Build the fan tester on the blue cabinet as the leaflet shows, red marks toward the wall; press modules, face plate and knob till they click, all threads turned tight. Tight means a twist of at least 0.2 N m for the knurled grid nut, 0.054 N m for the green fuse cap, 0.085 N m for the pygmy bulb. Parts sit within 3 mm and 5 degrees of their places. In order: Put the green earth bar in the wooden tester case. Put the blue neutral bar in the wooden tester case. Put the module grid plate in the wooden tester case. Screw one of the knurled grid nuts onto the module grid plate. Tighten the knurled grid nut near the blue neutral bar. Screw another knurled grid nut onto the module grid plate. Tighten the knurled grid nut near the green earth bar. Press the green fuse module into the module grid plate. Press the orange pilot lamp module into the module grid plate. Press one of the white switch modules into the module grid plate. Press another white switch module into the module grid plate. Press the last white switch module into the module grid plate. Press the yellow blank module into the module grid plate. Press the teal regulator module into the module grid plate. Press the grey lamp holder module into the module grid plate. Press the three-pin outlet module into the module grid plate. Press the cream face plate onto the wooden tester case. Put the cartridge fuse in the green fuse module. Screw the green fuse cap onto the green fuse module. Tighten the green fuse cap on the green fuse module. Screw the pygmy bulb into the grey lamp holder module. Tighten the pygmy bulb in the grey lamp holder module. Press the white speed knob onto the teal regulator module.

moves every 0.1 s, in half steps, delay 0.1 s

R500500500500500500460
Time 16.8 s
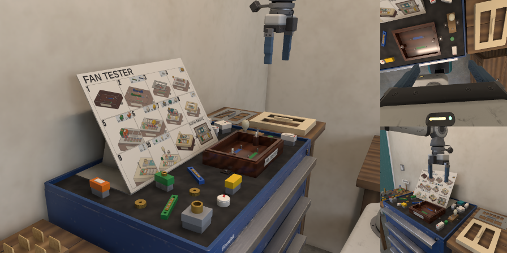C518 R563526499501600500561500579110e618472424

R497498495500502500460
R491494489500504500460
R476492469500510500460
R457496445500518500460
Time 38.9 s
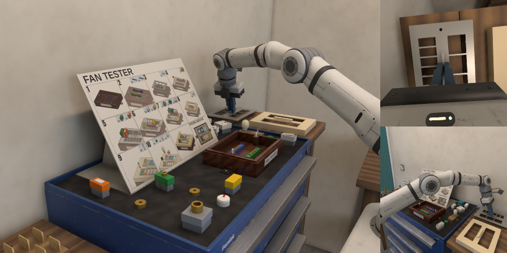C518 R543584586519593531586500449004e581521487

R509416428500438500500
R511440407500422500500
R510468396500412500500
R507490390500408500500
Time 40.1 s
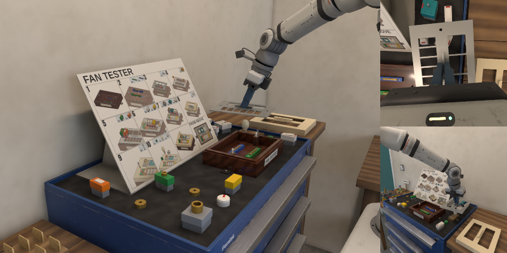C518 R545568521466593510525499597004e609476441

R490500376497404500500
R488500379497404500500
R485500379498404499500
R485504388498410499500
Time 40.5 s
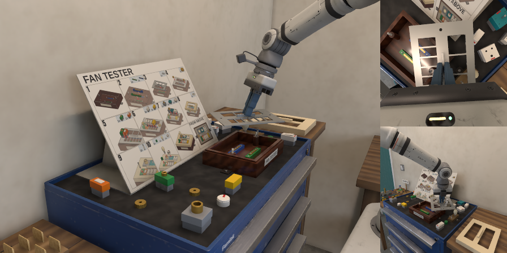C518 R543568496468593485458500591004e610474434

R486512399498418499500
R487520429497440500500
R491526458497466500500
R496520483498486499500
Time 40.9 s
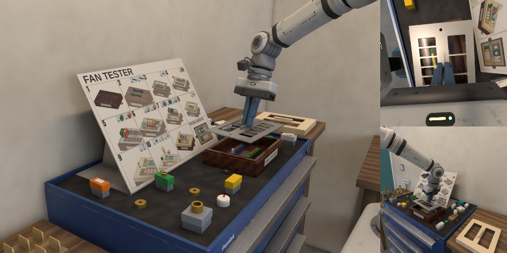C518 R540571478479593471419500559004e608475433

hold
R500500500
hold
hold
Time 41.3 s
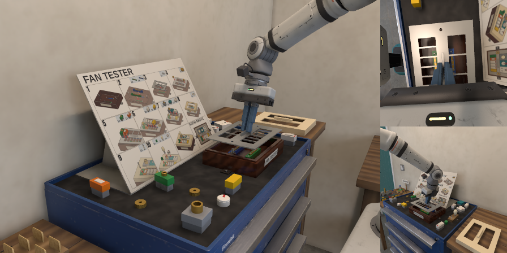C518 R540573476481594470417501556004e607475433

R500510500500498500500
R500522500499494502500
R500526500
R500522500
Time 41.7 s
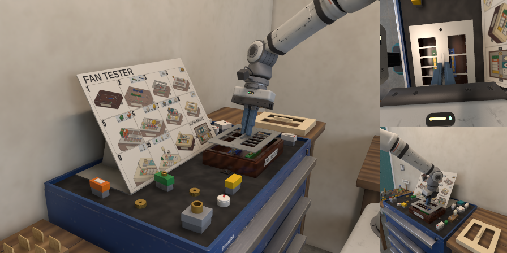C518 R540577477481593469415500553004e606475435

R501518498
R500520500
R500512500
hold
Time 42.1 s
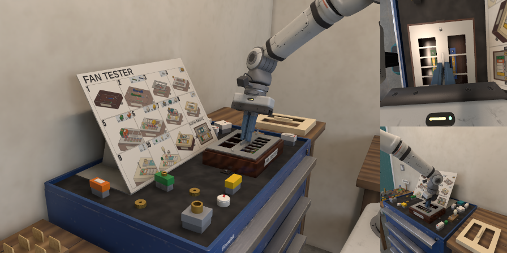C518 R540581476481593469416501554004e605476436

hold
R500502500501500498510
R500502500501500498509
hold
hold
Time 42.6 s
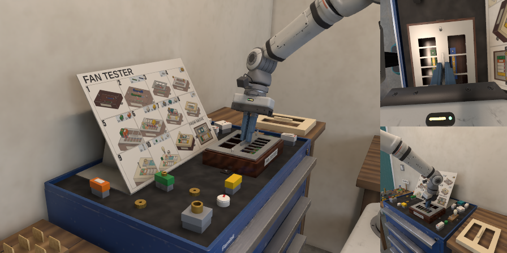C518 R540581476481593469416501554013e604476436

hold
hold
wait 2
R500488500
R498476496500498500523
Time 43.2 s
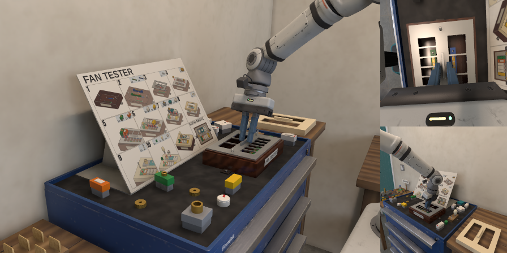C518 R540580476482593470416501554013e605476436

R490462484503496500500
R479456466505494497500
R461470441510490495500
R447488418512486492500
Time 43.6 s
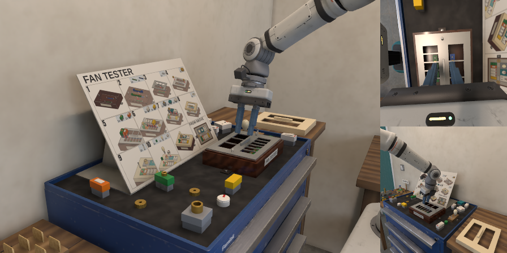C518 R535573470485595473413500550036e606474430

R439500406515482492500
R434500402518482492500
R434500402516482493500
R434504402516482493500
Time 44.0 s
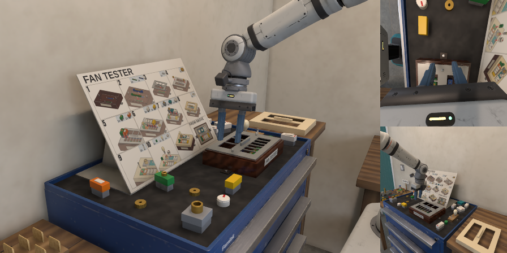C518 R522573449494598483408501538036e602474424

R433514403518482494500
R433528403518482494500
R439548411515484495500
R449562425513486498500
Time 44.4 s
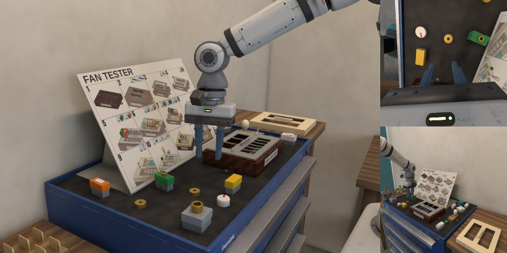C518 R508578430500600496403501526036e590478419

R466552450508490499500
R484532473
R494514492
hold
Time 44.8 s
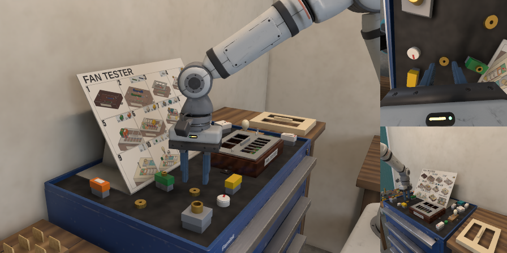C518 R503586422501600500402501522036e583480416

hold
hold
hold
R500500500
R500510500
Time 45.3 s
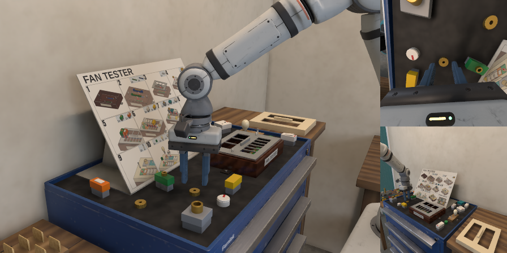C518 R503586423500600500402501522036e583480416

R500526500
R500534500
R500530500
R501518498
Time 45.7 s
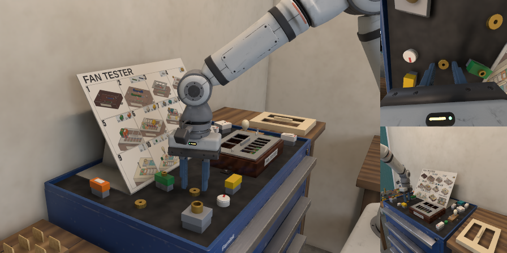C518 R503592423501600500402501522036e581482417

R500508500
hold
hold
R500498500502500501480
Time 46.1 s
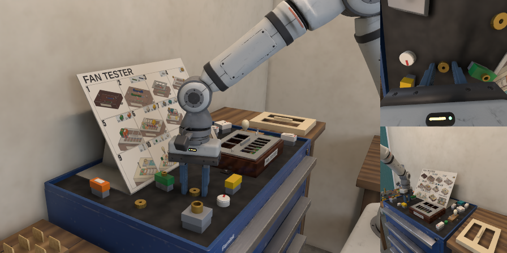C518 R503593423500600500402501522036e580482417

hold
hold
hold
hold
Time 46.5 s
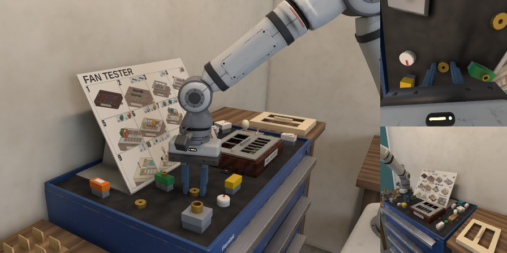C518 R503593422500600500402500522023e580482416

hold
hold
R500500500498500499492
hold
hold
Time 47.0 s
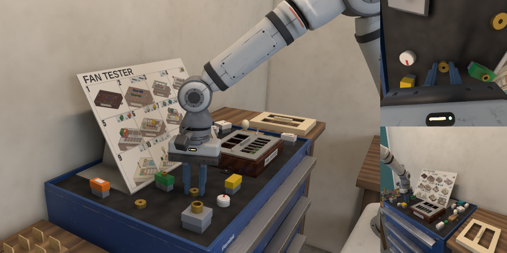C518 R503593422501600500402501522023e580482417

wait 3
R500488500
R503472503500498500500
R511442512502488501500
R522420529500474500500
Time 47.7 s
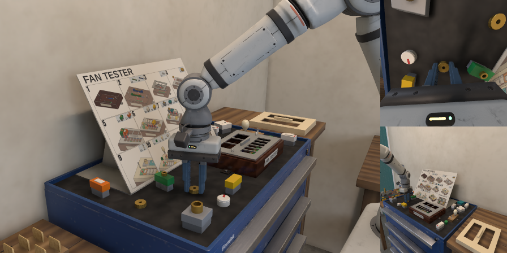C518 R504589423500600500402501520023e584480417

R540424558500450500500
R559446585500428500500
R572474601501414498500
R575490606501408498500
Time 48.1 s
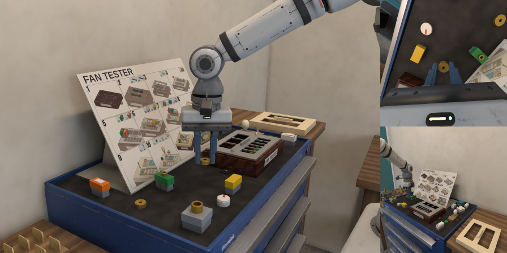C518 R513576436500600499402500480023e597476420

R569500601501412498500
R562502590501422498500
R545500562501446498500
R524500534500470500500
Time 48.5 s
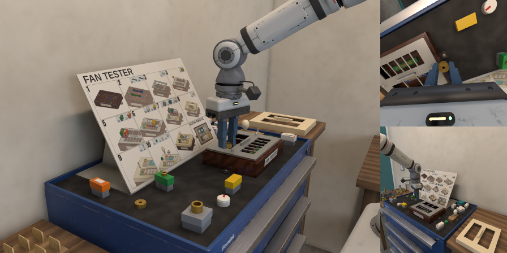C518 R527575456501600500430500429023e603474423

R508500512500488500500
R502500504
hold
hold
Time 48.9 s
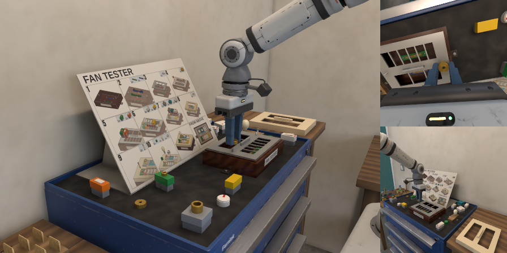C518 R529575459501600499436500423023e603474423

R500512500
R499524502502500501500
R499524502
R500516500
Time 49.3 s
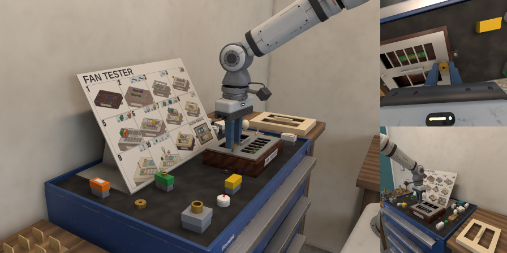C518 R529579459501600500436500423023e602474424

R501510498
R500510500
hold
hold
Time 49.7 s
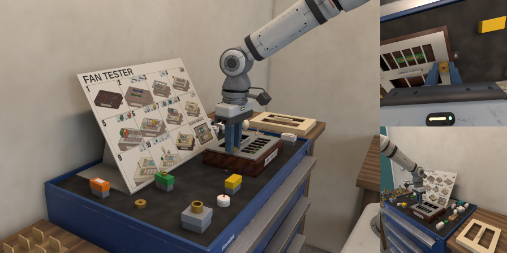C518 R529580459500600500436500423023e601475424

R500502500500524500500
R500502500500554500500
R500502500500582500500
R500502500500602500500
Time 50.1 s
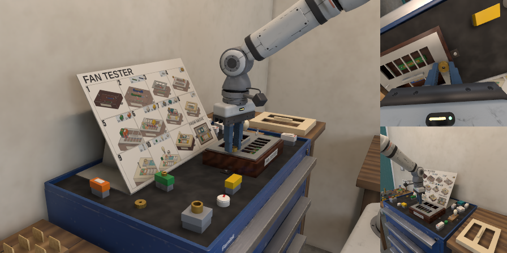C518 R529580459500600500414500448023e601475424

R500502500500612500500
R500502500500616500500
R500502500500616500500
R500502500500614500500
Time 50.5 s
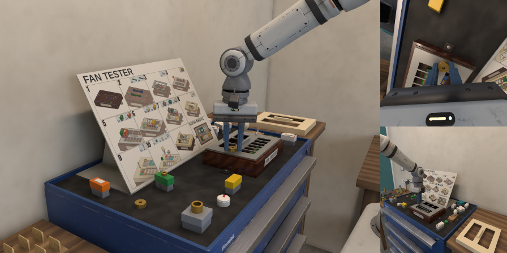C518 R529580459500600500404500527023e601475424

R500502500500614500500
R500502500500616500500
R500502500500616500500
R500502500500616500500
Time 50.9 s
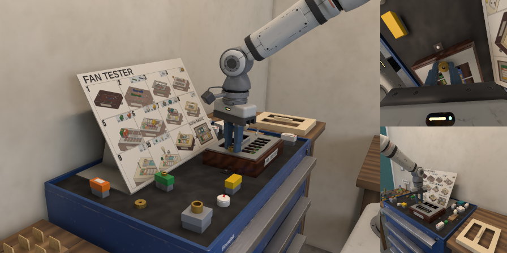C518 R529580459501600500454500589023e601475424

R500502500500614500500
R499502502500614500500
R499502502500616500500
R499502502500616500500
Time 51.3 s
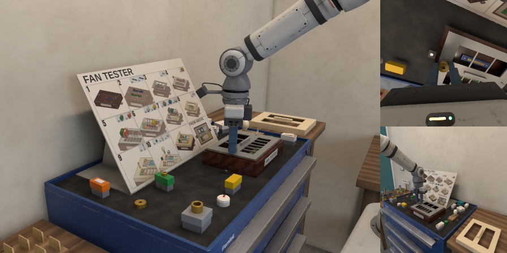C518 R529581459501600500534499594023e601475424

R499502502502616501500
R499502502502614501500
R500502500500614500500
R500502500500616500500
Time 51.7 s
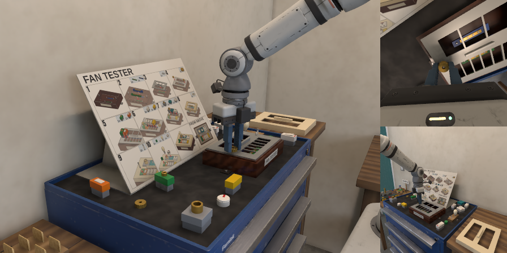C518 R529581459501600500592499539023e601475424

R500502500500616500500
R500502500500614500500
R500502500502614501500
R500502500502616501500
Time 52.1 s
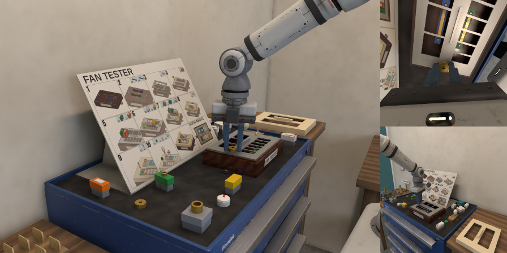C518 R529581459501600500591499459023e601475424

R500502500500616500500
R500502500499614502500
R500502500500614500500
R500502500500612500500
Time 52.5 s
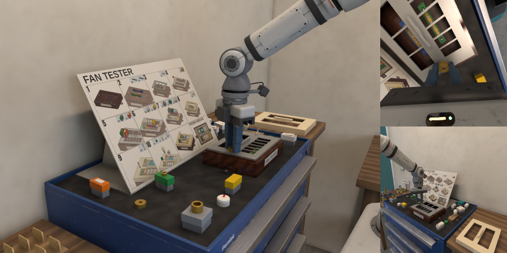C518 R529581459501600500532500405023e601475424

R500502500500594500500
R500502500500572500500
R500502500500540500500
R500502500500516500500
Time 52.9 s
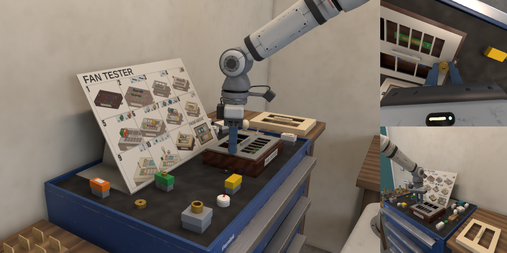C518 R529581459501600500480500402023e601475424

hold
hold
R500500500500474500510
R500500500500444500509
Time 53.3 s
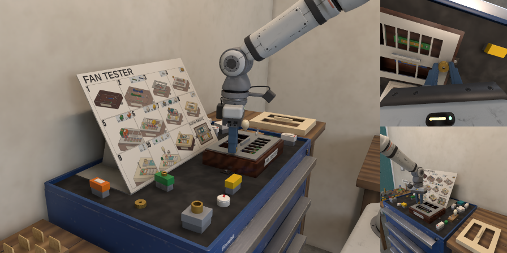C518 R529581459501600500485500401023e601475425

R500500500500416500500
R500500500500396500500
R500500500500386500500
R500498500500384500500
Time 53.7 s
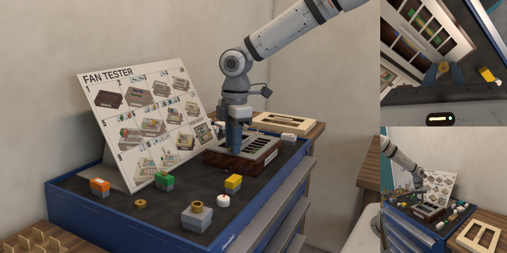C518 R529581459501600500552500415032e601475424

R502498501500384500500
R502500501500384500500
R500500500500384500500
R500500500500384500500
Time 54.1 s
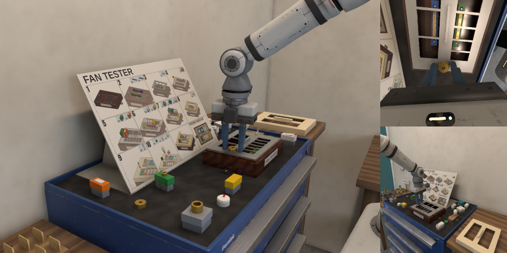C518 R529581459501600501598500482032e601475424

R500500500500384500500
R500500500500384500500
R500500500500384500500
R500500500500384500500
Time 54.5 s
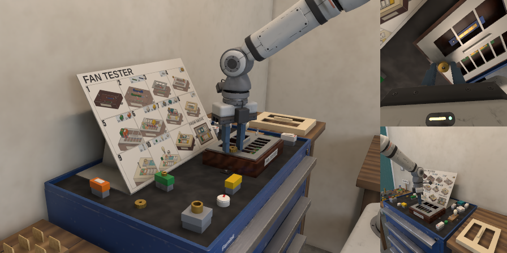C518 R529581459500600500579500561032e602475424

R500500500500386500500
R500500500500386500500
R500500500500384500500
R500498500501384498500
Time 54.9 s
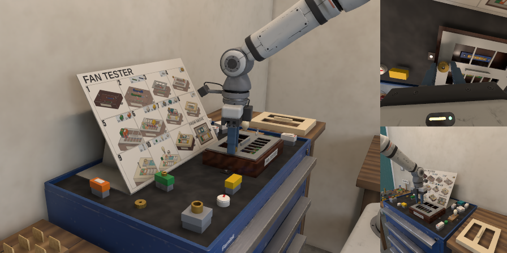C518 R529581459500600500508500600032e602475424

R500498500501384498500
R500500500500384500500
R500500500500384500500
R500500500500384500500
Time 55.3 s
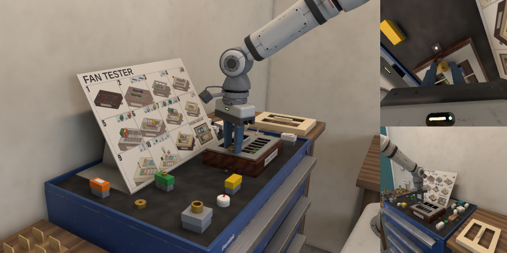C518 R529581459500600500431500572032e601475425

R498500499500384500500
R500500500500384500500
R500500500500384500500
R501500498500388500500
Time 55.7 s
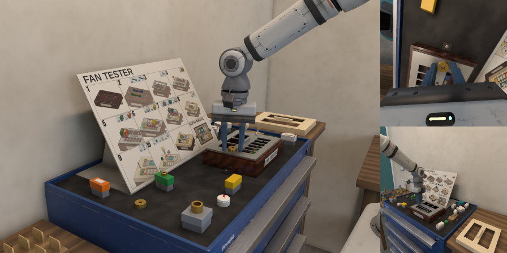C518 R529581459501600500400501497032e601475425

R500500500500406500500
R500498500500432500485
R500498500500486500500
R500500500500538500500
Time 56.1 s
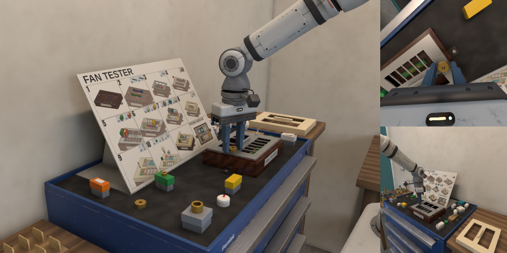C518 R529581459501600500412501453030e601475425

R500500500500580500500
R500500500500604500500
R500500500502614501500
R497500500502616501500
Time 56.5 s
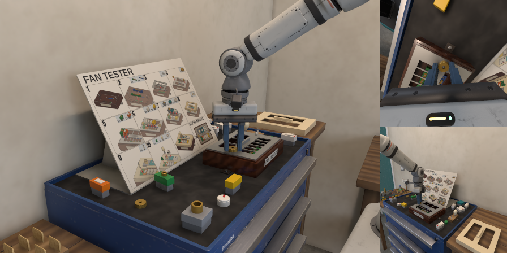C518 R529581459501600500402501519024e601475424

R497500500500616500490
R497500500499616502500
R499500502499616502500
R499500502500616500500
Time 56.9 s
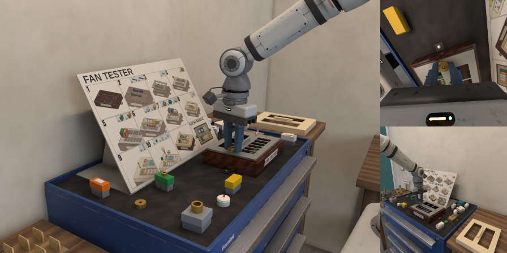C518 R529581459500600500448500586024e601475425

R499500502500616500500
R499500502500616500500
R499500502502616501500
R499500502502616501500
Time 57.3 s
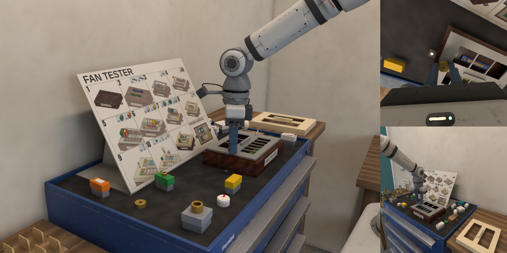C518 R529581459500600500529500596024e601475424

R499500502500616500500
R500502503500616500500
R500502503500616500500
R500502503500616500500
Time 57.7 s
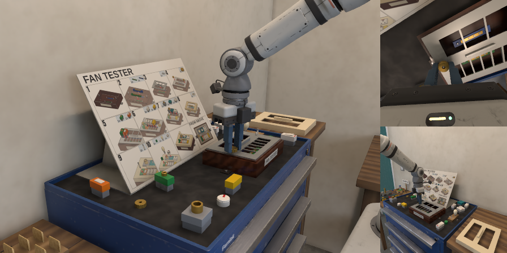C518 R529581459500600500591500542024e601475424

R500502503500616500500
R500502503500616500500
R500502503500616500500
R500502503500616500500
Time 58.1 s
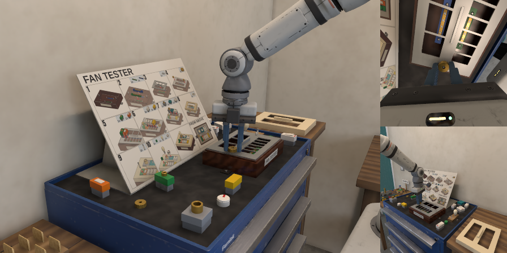C518 R529581459500600500592500461024e601475424

R502502501500616500500
R502502501501616498500
R502502501501616498500
R502502501500612500500
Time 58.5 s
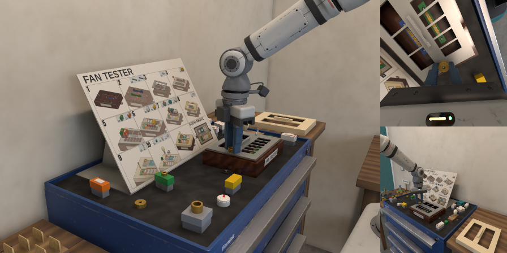C518 R529581459501600500532500405024e601475424

R502502501500596500500
R502502501500572500500
R502502501500540500500
hold
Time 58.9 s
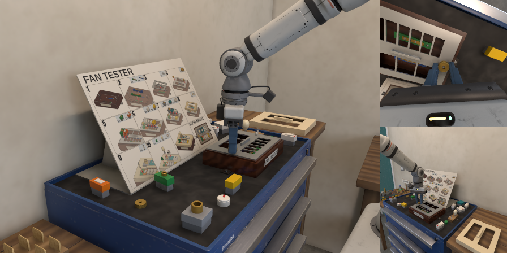C518 R529581459500600500480500402024e601475424

hold
hold
R502500501500474500510
R502500501500446500508
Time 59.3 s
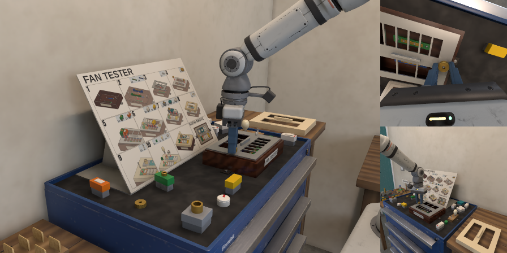C518 R529581459500600500485500401024e601475424

R502500501500416500500
R502500501500394500500
R500500500500384500500
R500500500500384500500
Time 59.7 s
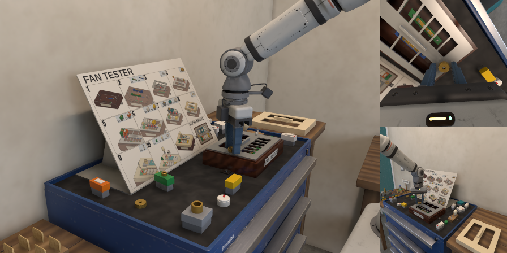C518 R529581459500600500552500415034e601475424

R500500500500384500500
R500500500500384500500
R500500500500384500500
R500500500500384500500
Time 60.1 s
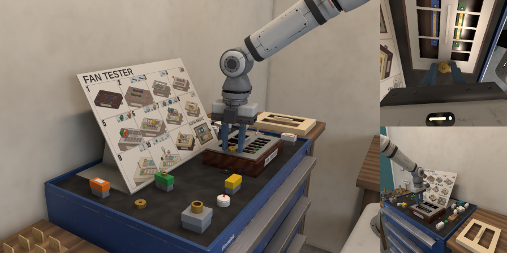C518 R529581459500600500598500482032e601475425

R500500500500384500500
R500500500500384500500
R500500500500384500500
R500500500500384500500
